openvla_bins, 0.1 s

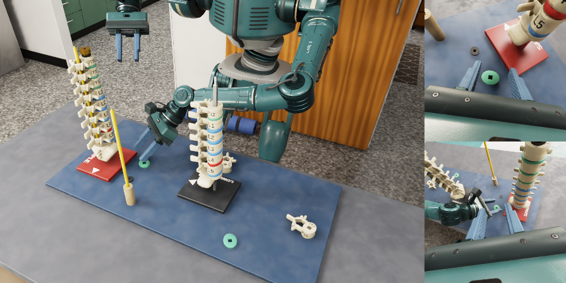R -231 -233 941, 3 99 -14, -100 2 -4, 35. L -207 28 1007, -65 73 20, -41 -56 72, 52. Base. Camera 701, 0 -79 -61

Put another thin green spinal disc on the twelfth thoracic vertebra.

128 128 128 128 128 128 81 128 134 132 128 128 128 121 128 128 128
